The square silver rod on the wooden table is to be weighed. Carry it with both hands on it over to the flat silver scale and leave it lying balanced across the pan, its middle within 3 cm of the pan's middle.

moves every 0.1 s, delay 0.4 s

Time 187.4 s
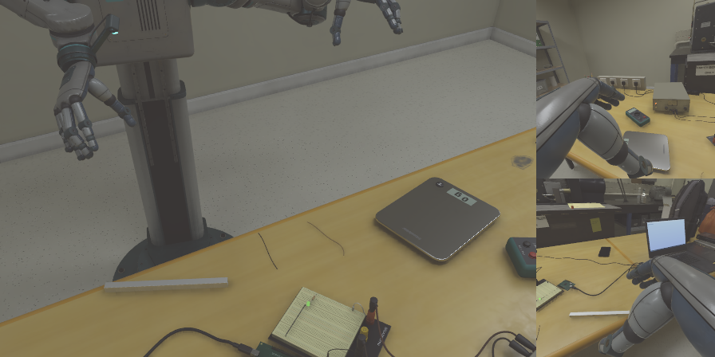C537 R432605421555579472468489406093t515490622i521603619m504605623r487605619l472601598e339532476 L546581470507577436411533531093t515510622i521397619m504395623r487394619l472398598e529603581

hold
Lm500501500
Li498500500m500515501r500508502l500502501
Li496500500m500539494r500536501l501519507
Li495500499m501558477r501558485l504543503
Lm502553465r503562465l509561482
Lm502532470r504541461l509550468
Lr503518471l507528470
Lm501503493l503508483
Ll502502494
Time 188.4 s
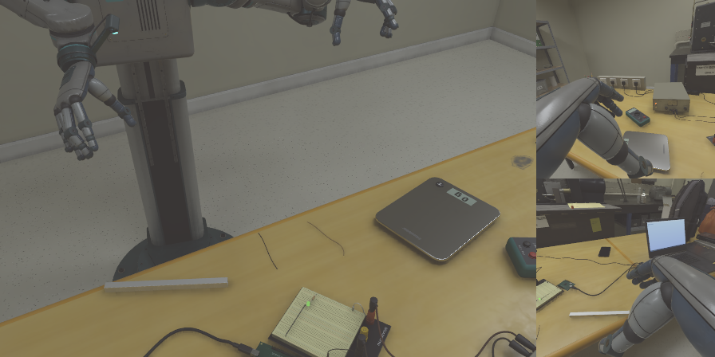C537 R432605421555579472468489406093t515490622i521603619m504605623r487605619l472601598e339532476 L546581470507577436411533531076t515510622i517397619m505443612r487440616l474427605e529603581

Rm500499500 Lr500501498
Ri498500500m500485501r500493502l500498501 Lr500500498l501500498
Ri496500500m500461494r500464501l501481507
Ri495500500m501442477r501441485l504457503
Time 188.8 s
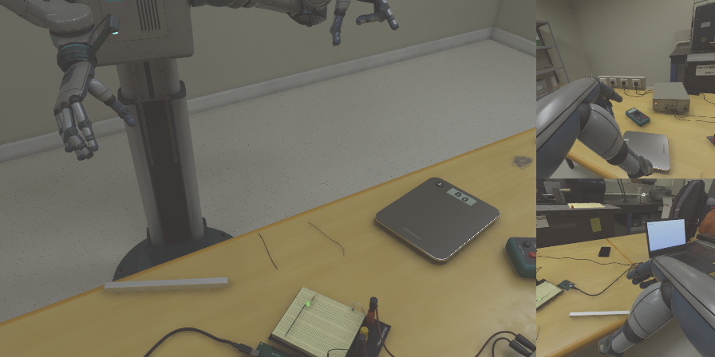C537 R432605421555579472468489406093t515490622i521603619m504605623r487605619l472601598e339532476 L546581470507577436411533531065t515510622i516397619m506463587r491468580l481467572e529603581

Rm502447465r503437465l509439482 Lr500500499
Rm502468470r505459461l509450468
Ri499500500r503483471
Rm501497493r501497490l503492483
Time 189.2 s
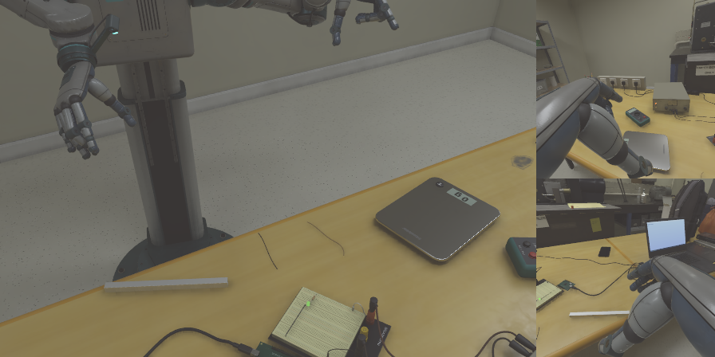C537 R432605421555579472468489406081t515490622i518603619m504568618r487573621l473583605e339532476 L546581470507577436411533531065t515510622i516397619m506463587r491468579l482467571e529603581

Rt500501500i500499500r500499493l502498494 Lt500499500i500501500
R500499498t500512500i499489503l501499497 L496500496499502500500t500488500i499511503
R500499496500499500500 L491501490497505501500
R499498492499498500500t500511500 L485502482494508502500t500489500
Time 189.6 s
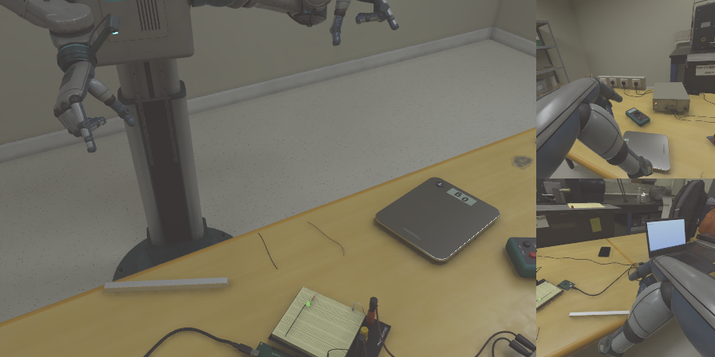C537 R432605421555579472468489406065t515490622i516603619m506537588r491532582l481533574e339532476 L546581470507577436411533531065t515510622i516397619m506463587r491468578l482467570e529603581

R499497490499497501500t500512500i500490502 L480503476492510502500t500488500i500509502
R499496488499496501500t500511500i500489502 L475503470491512502500t500489500i500511502
R500496485499496501500t500510500i500488501 L471504465490514501500t500490500i500511501
R499496484499496501500t500507500i500488501 L468505462490516500500t500493500i500512501
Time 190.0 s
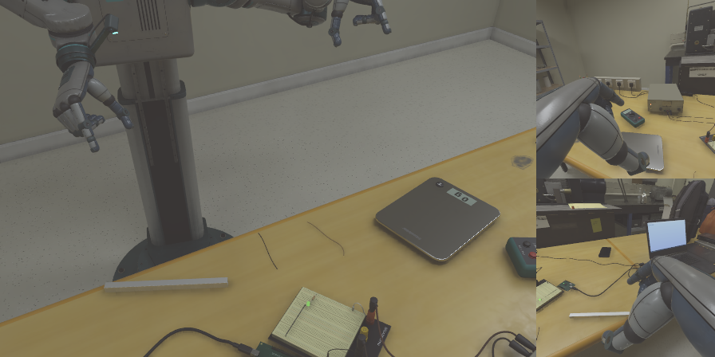C537 R432605420555579472469488406049t515501622i515593621m506537587r491532579l482532571e338532476 L542582466501574433413534536049t515499622i515407621m506463587r491468578l482467570e529604580

R499496483498496501500t500505500i500489500 L467505460491516500500t500495500i500512500
R499497484498496500500t500504500i500492500 L467505460492516499500t500496500
R499497484499496500500t500505500 L467506460494515498500t500495500
R499497484499495501500t500507500i500498500 L467506460496515497500t500493500e520453476
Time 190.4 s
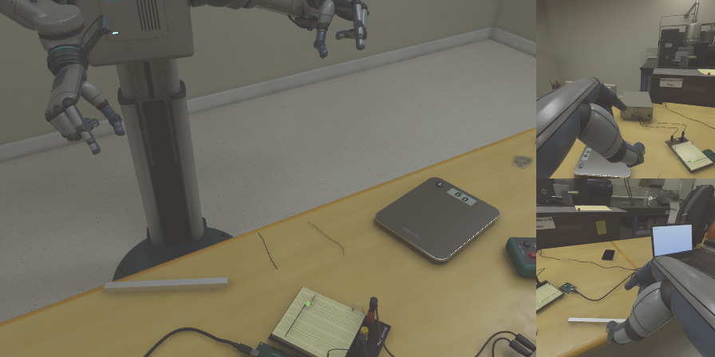C537 R431603414555579474475486404030t515513622i515580623m506537587r491532578l482532571e337533476 L529583451485564425421538548031t515487622i515419623m507464587r491468578l482467570e532604576

R499498483499495501500t500501499i500494499l501500500 L466506458497515496500t500500499i500505499
R499498484499495500500t501514496i502481496m500498497r500499496l501500497 L465508458500516495500t501487497i502519497m500501497r500501497l501501498
R499498483498495500500t500502500i500498500m500499500r500500499l501500500 L466508458502516494500t500499500i500499500m499500500r500500499l501500500
R498499484498496500500t501513497i502490498m500499498r500499497l501500499 L467509459505515494500t501485497i501510498m500501498r500501498l501500499
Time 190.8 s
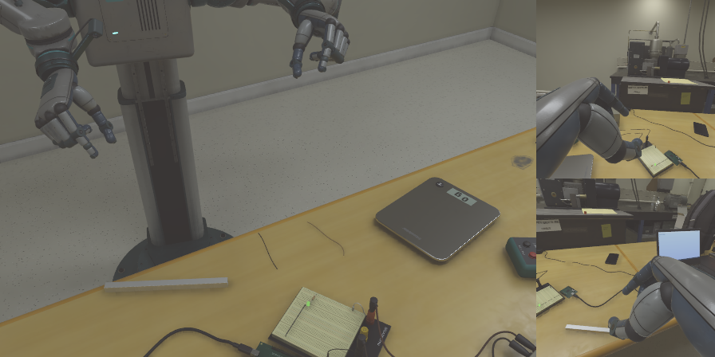C537 R431602407556580476482484403020t515519622i515572623m506537587r491532578l482532571e336535475 L514585434470559425434544561021t515481622i515428623m507464587r491468578l482467570e539591566

R498499485499496500500t499497501i499509501m500501502r500500501l500500502 L467510460507515494500t500503501i499490501m500500502r500500501l500500502
R499499485499495501500t499497501i499508501 L468510462508515493500t499502501i499493501
R500499486499495501500t499494502 L470510464509514494500
R500499487499495500500 L472510466511514494500
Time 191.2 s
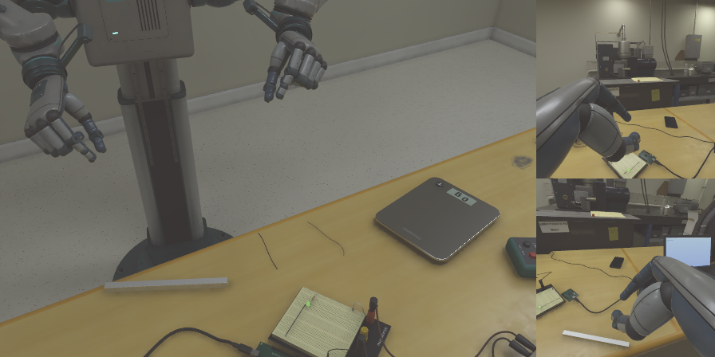C537 R431601400557579479489482402008t516526621i516563622m506535586r491531577l482532569e336537474 L499589417458564435454546576010t516474621i516435622m506464586r491469577l482468569e541561546

R499499488499496500500 L474511468512513494500t500501500
R498499490499496500500 L476509471511512495500
R499499491499497500500 L480509476510510496500
R500500493499497500500 L485507481508508497500
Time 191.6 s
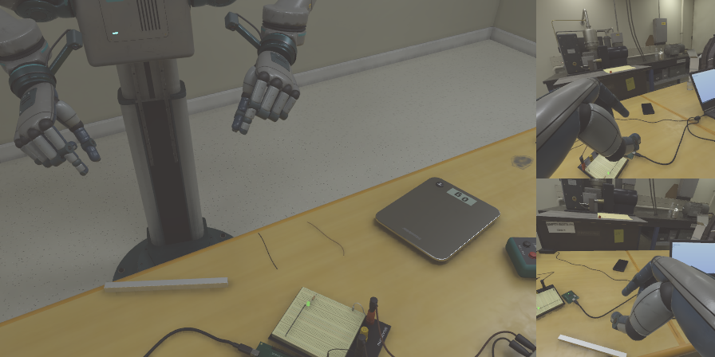C537 R430601394557580482496481402015t515524622i515571623m507536587r491531578l482532570e337537473 L486595403452576455476538589015t515476622i515428623m506464587r491469578l481468571e528542524

R500500495 L490506486506506498500
R500499497500499500500 L494505492504504498500
L497502497502502499500
hold
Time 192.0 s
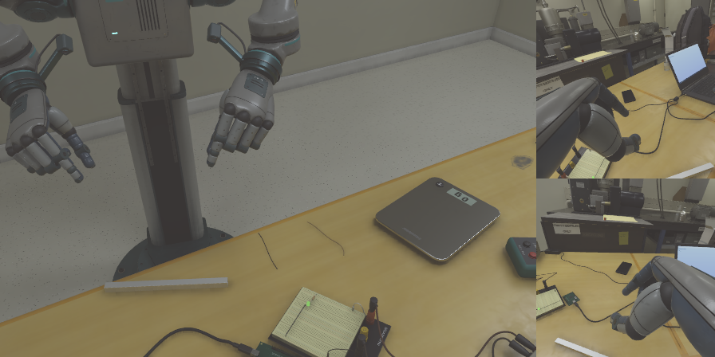C537 R430601390558580484501479402015t515523622i515571623m507536587r491531578l482532570e338537472 L477599393452584475493525597015t515476622i515428623m506464587r491469578l481468571e508532507

R500500501
hold
R500502500 L500501500
R500506500e497510499 L500506500e498505500
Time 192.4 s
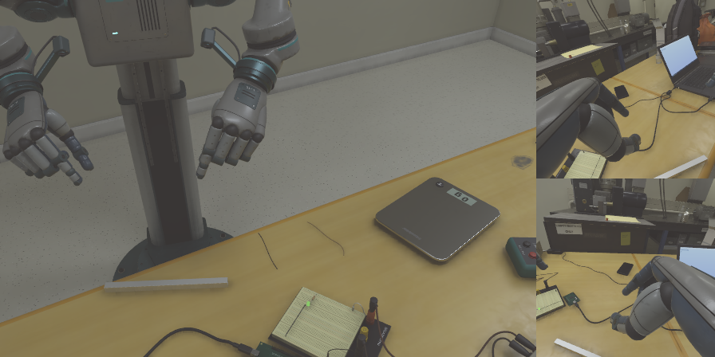C537 R430600389558580485502480402015t515523622i515571623m507536587r491531578l482532570e339537472 L475601391452586481497520598015t515476622i515428623m506464587r491469578l481468571e503532503

R500512500e497516499 L500512500e498511500
R500518500e499519500 L500517499e499517500
R500522500e500521499 L500521499e501521500
R500527500e499525498 L500527500e503524499
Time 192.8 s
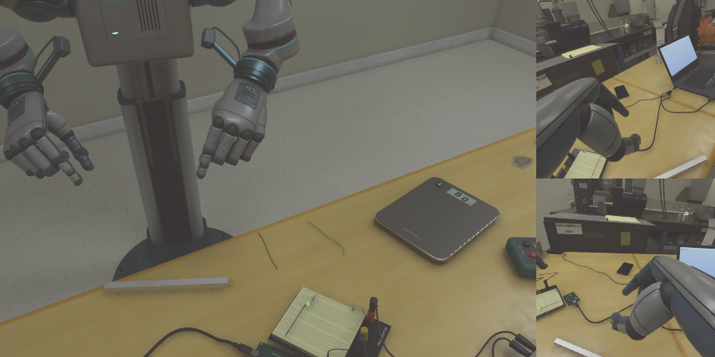C537 R430601389558580484502479402015t515523622i515571623m507536587r491531578l482532570e338539472 L475602391452586480497521598015t515476622i515428623m506464587r491469578l481468571e503533503

R500524500e499524498 L500524500e502522500
R500520500e500521500 L500521500e500520500
R500520500e500520500 L500520500e500520500
R500520500e500520500 L500521500e501520500
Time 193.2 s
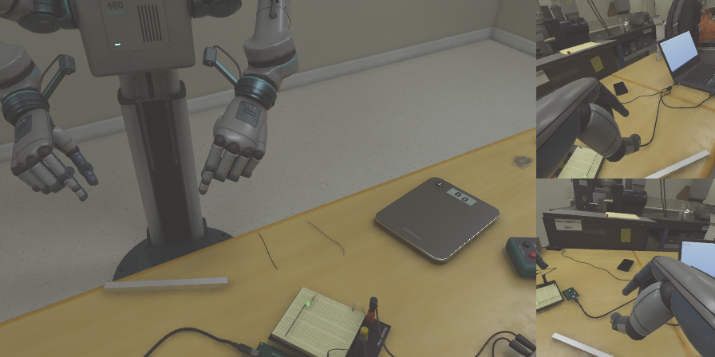C537 R430611389558580485502480402015t515523622i515571623m507536587r491531578l482532570e338548471 L475611391452586480497521598015t515476622i515428623m506464587r491469578l481468571e503541502

R500519500e500519500 L500519500e500519500
R500519500e500519501 L500518500e499519501
R500520500e500520501 L500519500e499520501
R500520500e500521500 L500521500e500521500
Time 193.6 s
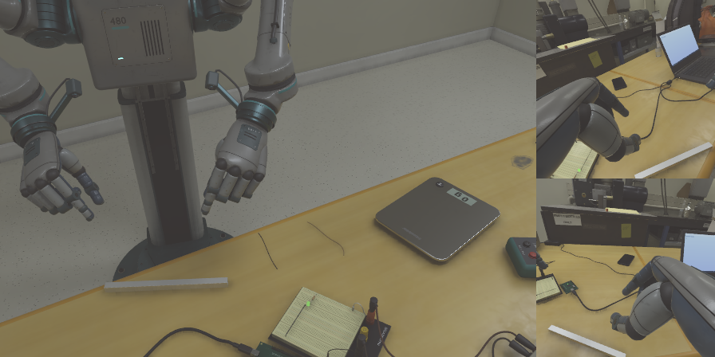C537 R430620389558580485502479402015t515523622i515571623m507536587r491531578l482532570e338557471 L475620391452586480497521598015t515476622i515428623m506464587r491469578l481468571e503550502

R500521500e500521500 L500521500e500521500
R500522500e500522500 L500522500e501521500
R500521500e500521500 L500521500e500521500
R500520500e500520500 L500520500e500520500
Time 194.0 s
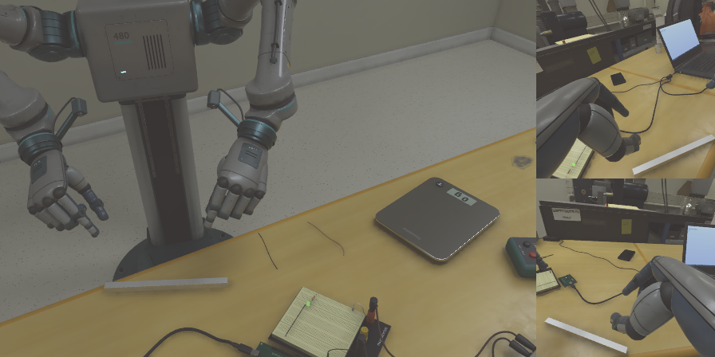C537 R430629389558580485502479402015t515523622i515571623m507536587r491531578l482532570e338566471 L475629391452586480497521598015t515476622i515428623m506464587r491469578l481468571e503559502

R500519500e501519500 L500519500e500519500
R500518500e500519500 L500519500e500519500
R500518500e500519501 L500519500e499519501
R500516500e501517502 L500516500e498518501
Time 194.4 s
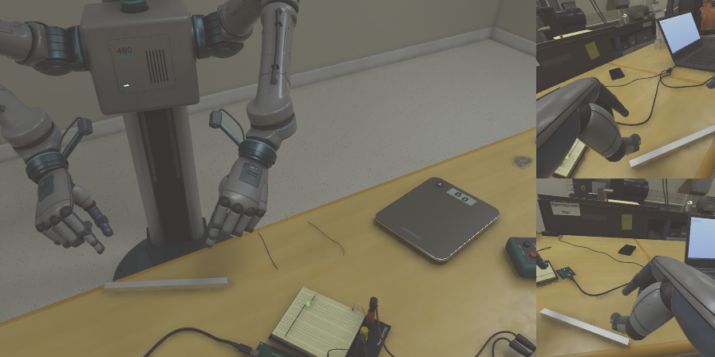C537 R430638389558580485502479402015t515523622i515571623m507536587r491531578l482532570e338575471 L475638391452586480497521598015t515476622i515428623m506464587r491469578l481468571e503568502

R500512500e502513502 L500511500e497514502
Re501506501 L500504500
hold
hold
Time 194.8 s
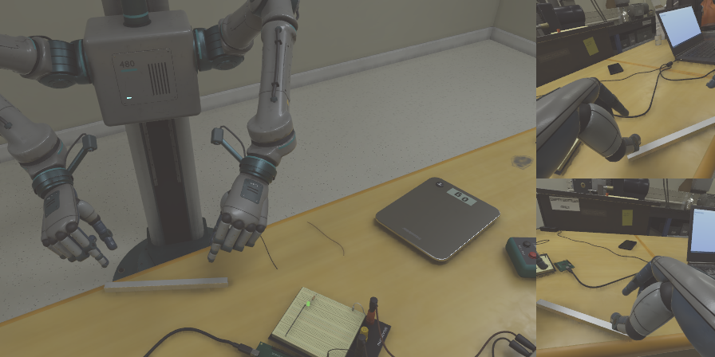C537 R430646389558580485502480402015t515523622i515571623m507536587r491531578l482532570e338583471 L475646391452586480497521598015t515476622i515428623m506464587r491469578l481468571e503577502

hold
hold
R500504500503499499500t500502500i500499500 L499503500502500501500t500499500i500502500
R499507500506499499500 L498506500505500501500
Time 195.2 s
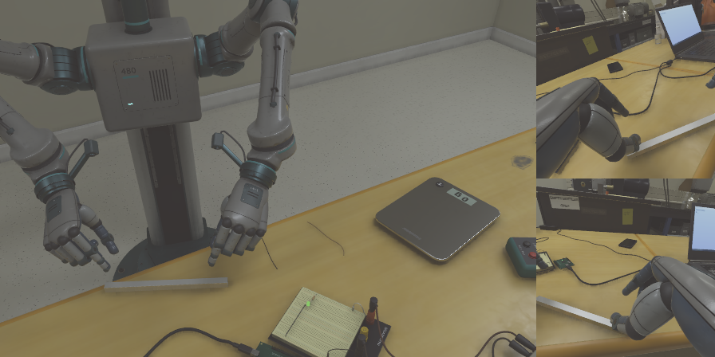C537 R430647389558580485502479402015t515523622i515571623m507536587r491531578l482532570e338585472 L475647391452586480497521598015t515476622i515428623m506464587r491469578l481468571e502578503

R498511499508498498500t500501500 L498512500507500502500
R497514498509498497500e515491500 L498517500508500502500
R498520498509498497500e508502495 L498523499508500502500
R498525499507499498500e501513490 L499528500506500502500
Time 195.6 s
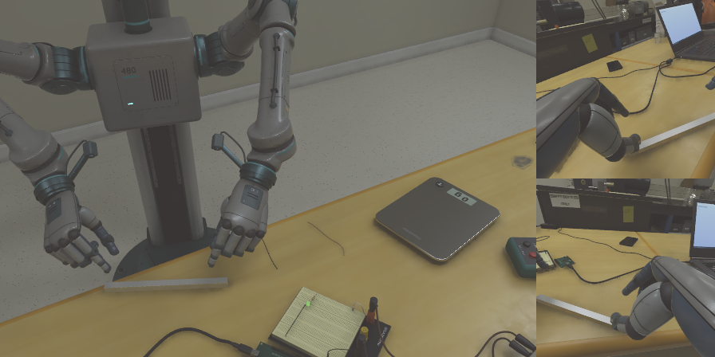C537 R430648389559580489503484401014t515525622i515571623m507536587r491531578l482532570e340583472 L475648391452586483497517598014t515476622i515430623m506464587r491469578l481468571e501578501

R498525500e501512491 L499527500503500501500
R500519500502500500500t500505500i501492499e501508494 L500521500t500495500i501508499
R501513501e500508495 L500514500500500500500
R500510500500500500500t500505500e498507496 L500511500i501506499
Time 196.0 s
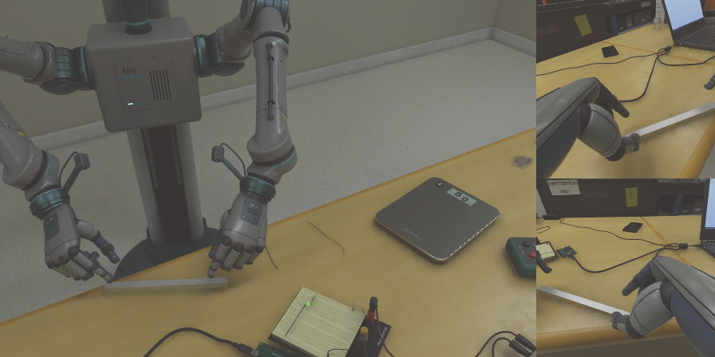C537 R429657389562578500506496400013t515525622i515570623m507536587r491531578l482532570e343584469 L474657391449586493496506600013t515475622i515430623m506464587r491469578l481468571e498582496

Rt500505500i500499500 Lt500496500i500501500
R500502500t500504500 L500502500t500496500
Rt500504500 Lt499496500i499499500
Rt500505500i500497500 Lt499495500i500502500
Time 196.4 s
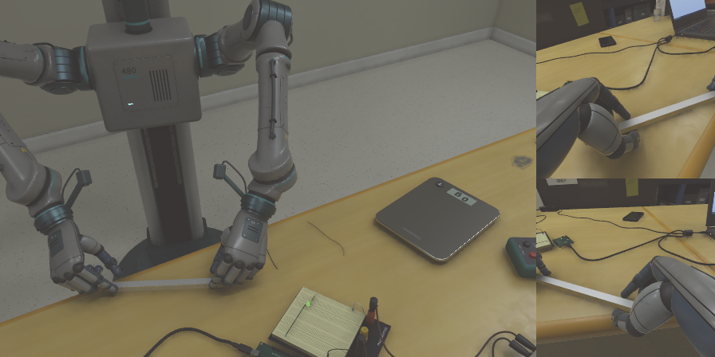C537 R429663389562578502506497400005t515529622i516563622m507536587r491531578l482532570e343587467 L474664391449586493496505600005t515471622i516437622m506464587r491469578l481468571e499586494

Rt500505500i500496499 Lt499495500i501504499
Rt500506499i501495499 Lt499495500i501502500
R500500499t500507499 L500501500t499496500i501503500
R500499499t500507499i500503501 L500500499t499498499i499496501l501499500
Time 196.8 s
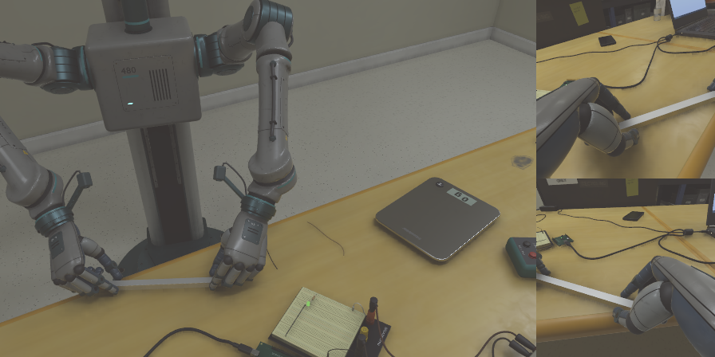C537 R429664389562578501506497400002t515533622i516563622m507536587r491531578l482532570e343588467 L474665391449586493496505600002t516468622i516437622m506464587r491469578l481468571e499586494

Rt500506498i499504501m500500499 L500499499t500492496i500505499m500501497r500501497l501500498
Rt501508496i500496499m500499496r500499497l501500498 Lt500486494i501512497m500502496r500501496l502501496
Rt500505497m500498496r500499496l502499496 Lt500490496i501509498m500502496r500501496l502501496
Rt500507498i501491498m500498496r500499496 L500500500t500493498i501506498m500502496r500501496l502500496
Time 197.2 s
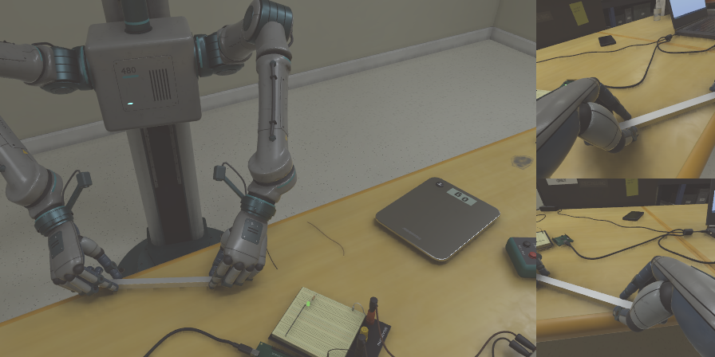C537 R429663389562578501506497400000t515536623i516561622m507536587r491531578l482532570e343587467 L474665391449586494496505600000t516464622i516438622m506464587r491469578l482468571e499586494

Rm500498496r500499496l502500496 Li501506499m500502496r500501496l502501496
R500501500t500507498m500498496r500499496l502500496 Lm500502496r500501496l501501496
R500503500t500507498m500498496r500499496 Lm500501496r500501496l501501496
R500503500m500499496r500499496l501499496 Lm500501496r500501496
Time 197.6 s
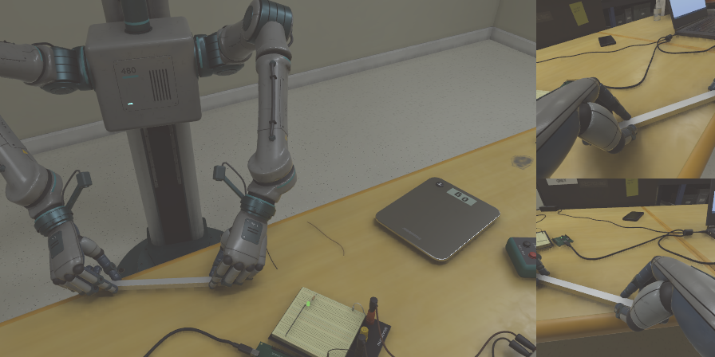C537 R429663389562578501506497400000t515538621i516562622m507535583r492530575l483531567e343587467 L474664391449586493496505600000t516462621i516438622m506466583r492470575l483469566e499585494

R500503500m500499496r500499496l500499497 Lt501492498m501501496r500501496l501500498
Rt500508497i501490498m500499496r500499496l500500497 Lm501501496r500501496l500499498
Rt500510496i502488497m500499496r500499496l500500498
Rt500511496i502486497m500499496r500499496l500500498 Lm500500497r500500497l500499499
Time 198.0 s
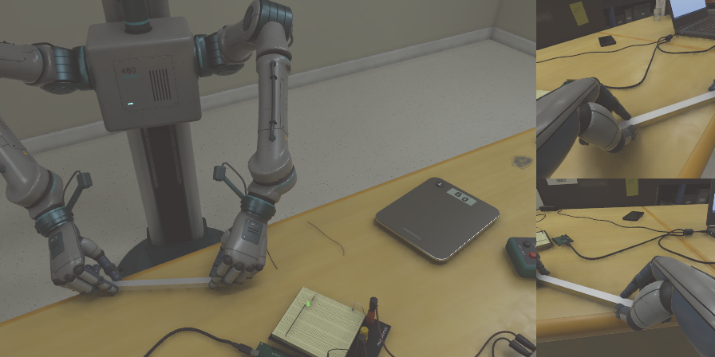C537 R429664389562578501506497400000t515538622i516562622m506533580r492529572l484531562e343588467 L474664391449586493496505600000t516462621i516439622m506467579r492471571l484470561e499586494

Rt500513495i502485496m500499496r500500496l500501498
R500501500t501516494i503482495m500500496 L500499500
R501494500499500500500i503483495 L501492500m500500497r500499498
R503484501497500500500i503484495m500500497r500501498l501500500 L503484501500500499500
R509475504496500499500t500513495i501491497r500501497 L509477504498500497500
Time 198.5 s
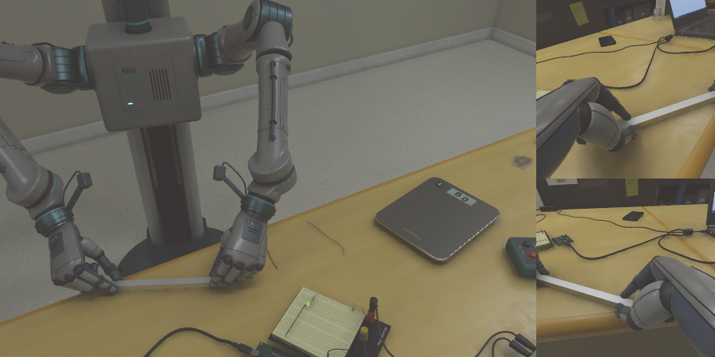C537 R429664389563578501506497400000t516539622i516561622m507532574r492528567l483530558e342588467 L474664391449586493496505600000t516462622i516439622m507468575r492472567l483469558e499586494

R518472507496499499500t500509497i500496499 L517473508496499495500t501491497r500500497
R531474511494499498500 L529473512495498493500
R542479515492498497500m500500501r500500499l500500501 L540477516493498490500t501490496i501507498l501500500
R547484516491499496500i501493499 L545483519492498488500t502491497i501506499
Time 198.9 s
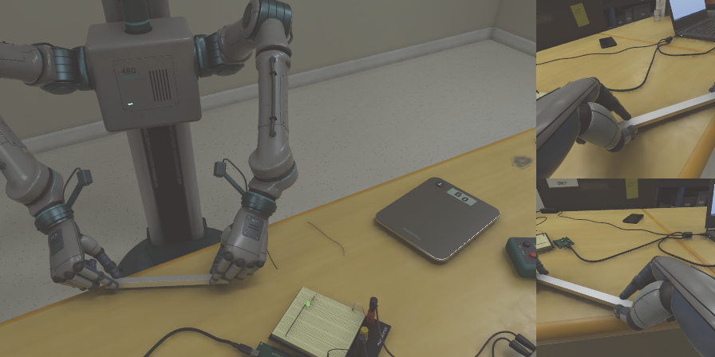C537 R430659389563578499505495400000t515537623i517559622m507532571r492528565l483531557e341587468 L475660391450586493496506600000t515462622i516439622m507468572r492471566l483469558e499582497

R550487517491498496500t501508497i501494498 L548487521493497487500
R551491518492498496500t501510496i501492498 L549491521494496487500
R551494518493498496500t501508497i501494498 L548493520494496487500t501491497i501510498
R552496518494498496500t501510497i501492498e532512487 L549495521495495487500t501492497i501507498m500500499
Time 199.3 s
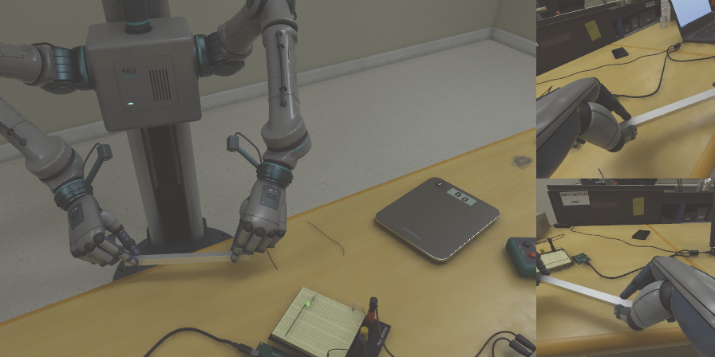C537 R444649394565575493507485401000t515537622i516560622m507532570r492529564l483531556e343590466 L489649397461591483495516599000t515462622i516438622m507468572r492471565l483469558e504574508

R552497519495498496500t501507498i501493499m500500499e535512489 L549497521497495488500t501490496i501509498
R551498519497498496500t501508497i502491498e538509492 L549498521498495488500t502490496i501507498
R551498519498498496500t501506498i501492498e540507495 L548498521500495487500t502489496i501509498
R551499519500498496500l501500501e541507498 L548499521502495488500t502487495i501511497r499500498l500500499
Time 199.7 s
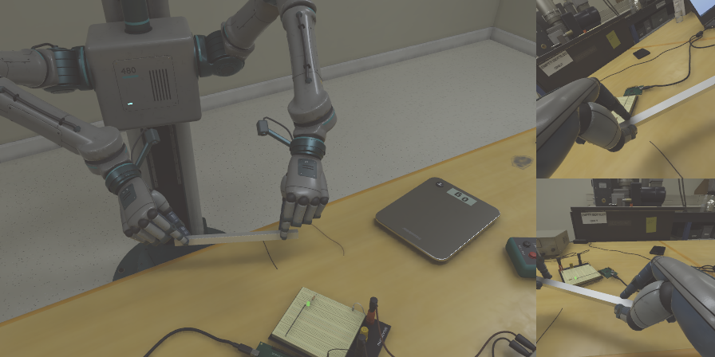C537 R467645401569571486508473404000t515538622i516561622m507532571r492529564l483531557e355594460 L511645405480594472493527596000t516462622i516439622m507468571r492471565l483469557e512571520

R551500520502498497500t501508497m500500501e543508500 L549500521503495488500t502485494i502513497m500500499
R551501520503498497500t501510497i501490498 L549501521504495488500t502483493i502515496
R550502519504498497500t502512496i502488497m501500500 L548501521505495488500t503482492i503516495l501500501
R551502520505498497500t502513495i502486496m500500499 L548502521507495488500
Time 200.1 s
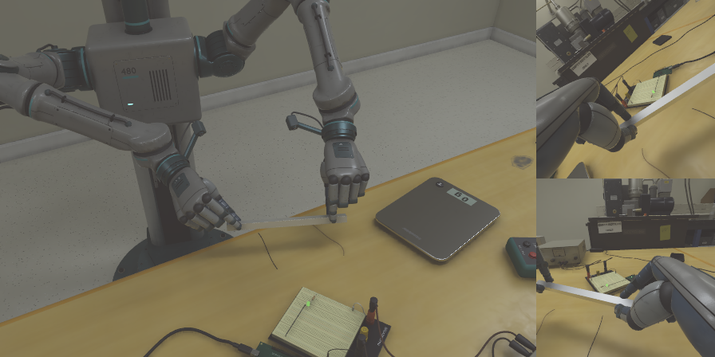C537 R489644409574566486510469405000t515538622i516561622m507532570r492529564l483531557e372597457 L533644414500595469492531595000t516462622i516439622m507468571r492471565l483469557e514570528

R551503520506499497500t502511496i502488497 L548503521509495488500
R550505520507499498500t502513495i502487496 L547505521509496489500
R549507520508498498500t502515494i502485496 L546508520510496489500
R546512519508498498500t503516493i503483495 L543514519510496489500e497507481
